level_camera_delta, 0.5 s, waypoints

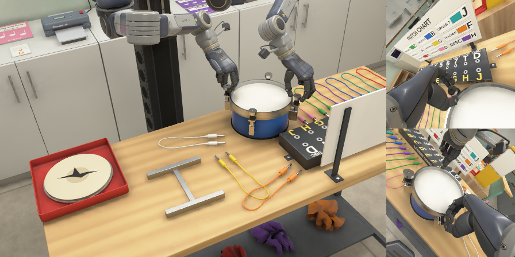R 76 733 1213, 1 100 0, 66 0 -75, 19, tips 14 30 124, 24 63 125, 6 65 125, -10 43 56, -22 42 51. L 304 731 1127, 0 100 0, -80 0 60, 30, tips 15 -25 124, 24 -70 126, 7 -69 125, -10 -40 66, -21 -39 59. Base. Camera 866, -4 60 80, 100 6 0

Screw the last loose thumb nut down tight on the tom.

R500498500499565500485t502516495i499494498m500491496r500500500l501499500 L500500499500442500499t500500500i500500500m500500500r500500500l500500500 B500500500
